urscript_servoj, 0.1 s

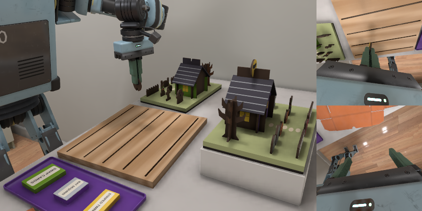R joints 68 102 -48 119 -81 90 -160, 310 -507 1057, 0 0 -100, 0 -100 0, 110. L joints 81 50 -66 119 77 -101 55, 411 227 969, 0 0 -100, -17 -99 0, 4. Torso joints 476. Base. Camera 1026 -334 1235, -63 67 -40, 74 67 -5
servoj([1.1877, 1.7856, -0.8349, 2.0762, -1.4203, 1.5634, -2.8004]) # right
rq_move(0) # right
servoj([1.4149, 0.8664, -1.1470, 2.0801, 1.3446, -1.7643, 0.9563]) # left
rq_move(246) # left
set_torso([0.476])
set_base([0.000, 0.000, 0.0000])

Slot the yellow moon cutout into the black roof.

servoj([1.1881, 1.7855, -0.8342, 2.0764, -1.4207, 1.5645, -2.8001]) # right
servoj([1.3985, 1.0063, -1.0725, 2.0963, 1.3987, -1.7731, 1.1483]) # left
rq_move(255) # left
